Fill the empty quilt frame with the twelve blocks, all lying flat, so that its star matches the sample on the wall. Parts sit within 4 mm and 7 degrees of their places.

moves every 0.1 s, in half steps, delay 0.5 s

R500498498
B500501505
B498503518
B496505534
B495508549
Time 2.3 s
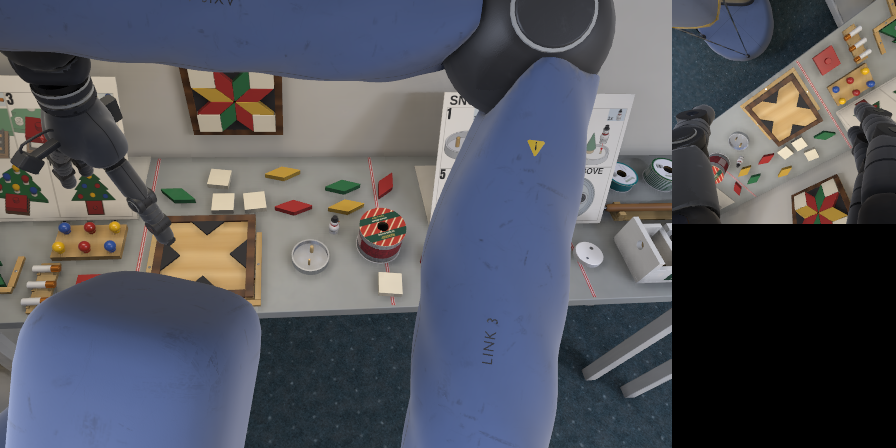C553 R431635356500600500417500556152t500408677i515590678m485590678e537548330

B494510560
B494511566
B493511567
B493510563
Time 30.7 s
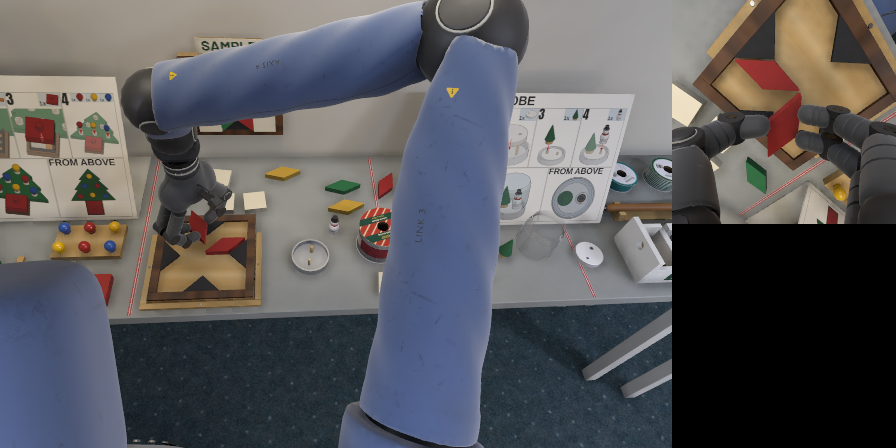C553 R443702391501600500435501424027t500474659i515523660m485523660e538571366

R500500498
R500504498500498500500
R500508498
R498510498
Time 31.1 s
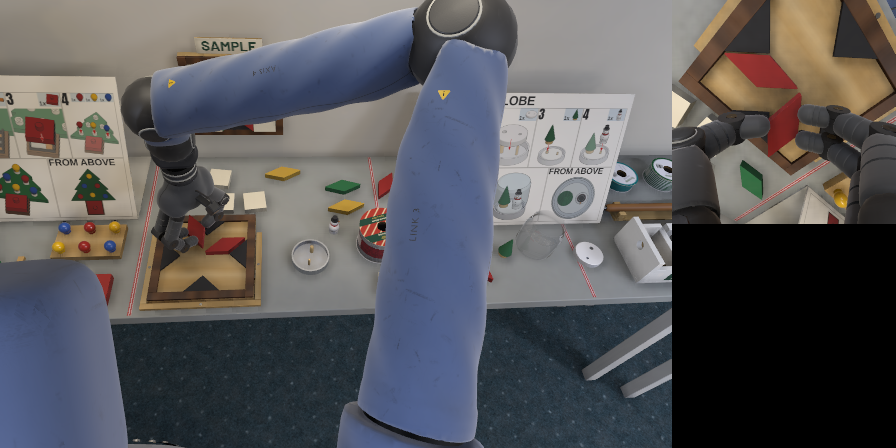C553 R442703391500600500435501424027t500474659i515523660m485523660e538572367

R498510498
R498508500
R500508500
R500510498
R498510498t500505498i500496499
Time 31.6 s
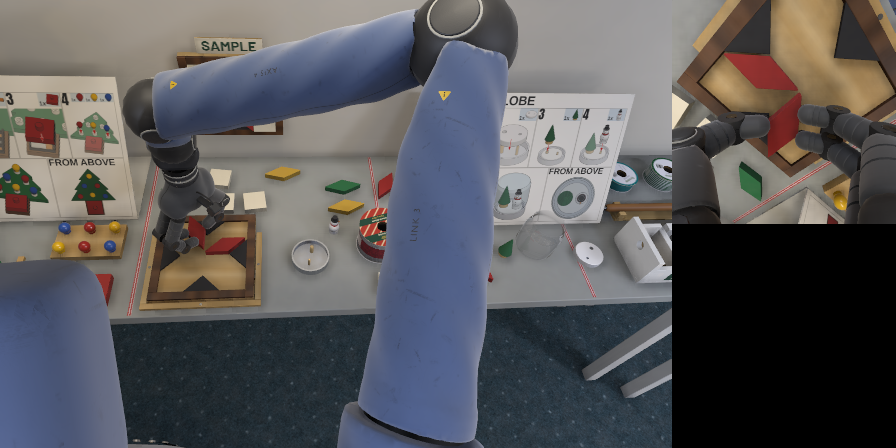C553 R443705391500600500435500424027t500474659i515523660m485523660e538573367

R498506498t500502499i500498499m500498499
Rt500499500i500501500m500501500
Rt500498500i500502500m500502500
Rt500497500i500503500m500503500
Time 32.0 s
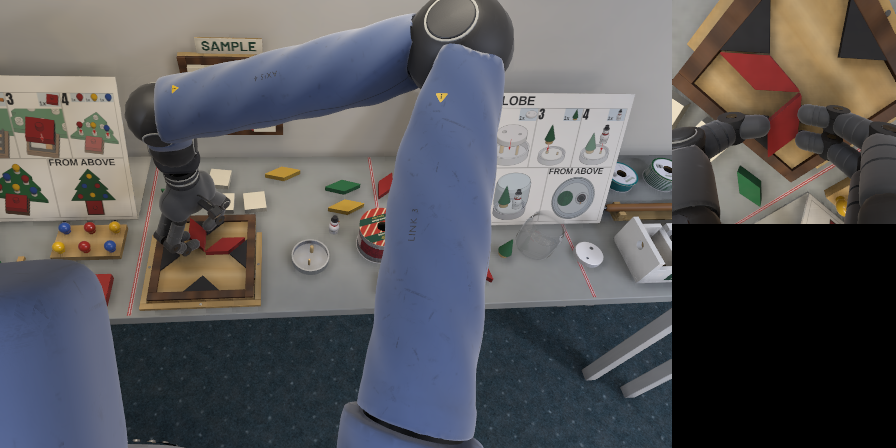C553 R443707391500600500435500424027t500474659i515523660m485523660e538575368

Rt500498500i500503500
hold
hold
hold
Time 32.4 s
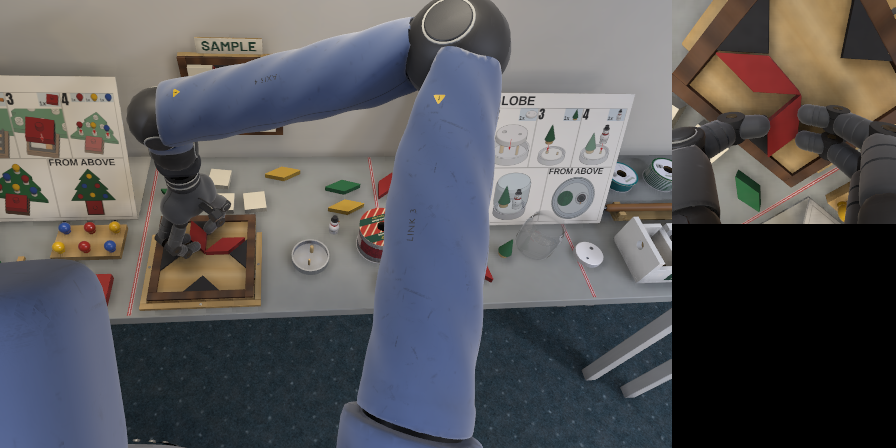C553 R443709391500600500435500424028t500473659i515524660m485524660e538576369

hold
R498484498
R496470501t500497500i500503500m500504500
R492458510498496502500t500496500i500505500m500505500
R484454522496492503500i500504500e496478489
R474458542496484503500
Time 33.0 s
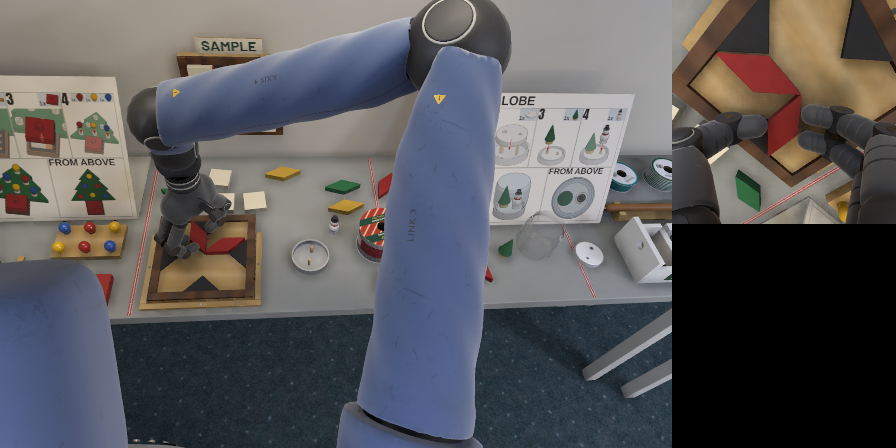C553 R443709391500600500435500424032t500472659i515526660m485526660e538576369

R462468558498478500500
R455480572498474500500
R452490577498472500500
R457498572498474502500
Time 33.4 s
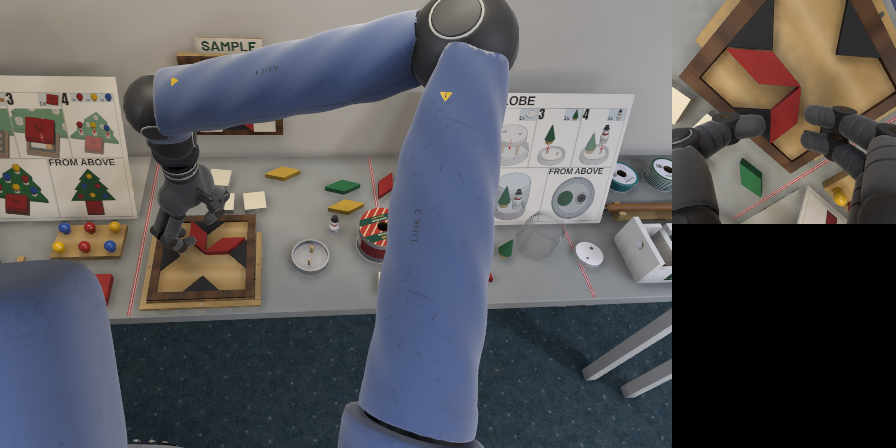C553 R441701393499600499437499422040t500468658i515530660m485530660e538571366

R461502563500476502500e440508506
R467504551500480502500
R471506540502484500500
R483510528502490500500
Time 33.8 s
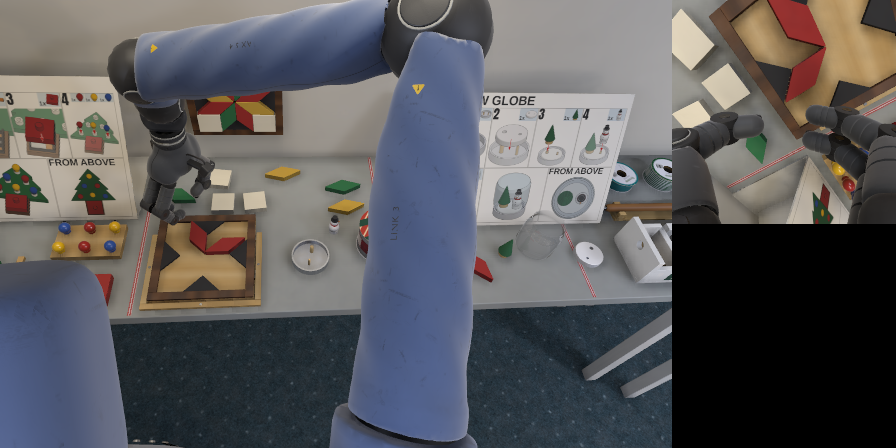C553 R433696408499600496453496412041t500468658i515531660m485531660e526570367

R489512514502494500500
R497506507
R498500500
hold
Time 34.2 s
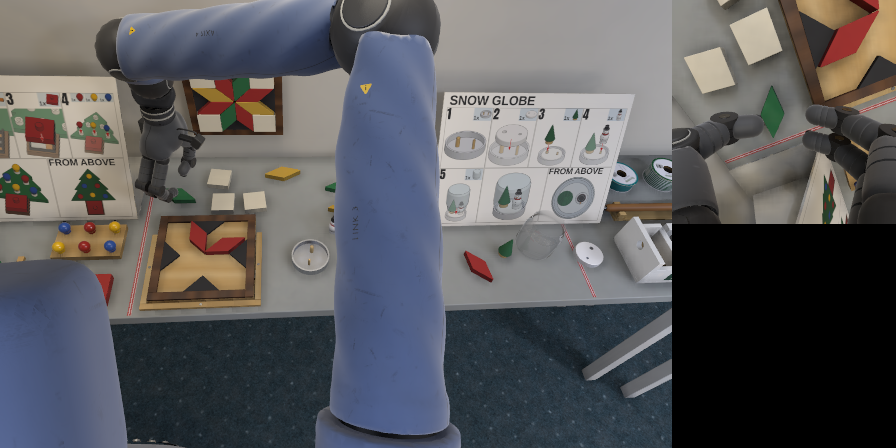C553 R425698421499600495468495405041t500468658i515531660m485531660e514572368

R500498498
hold
hold
hold
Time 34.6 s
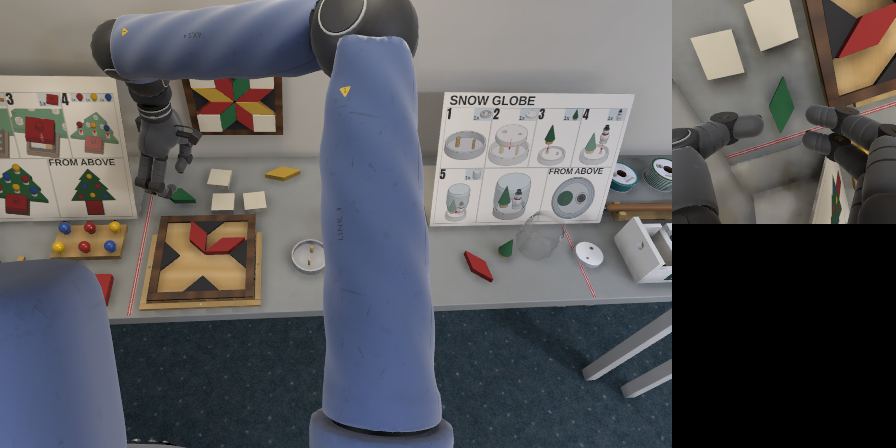C553 R424699423499600495470495405041t500468658i515531660m485531660e512573369

R502498498
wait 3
R498510498
R498524498
R498536498
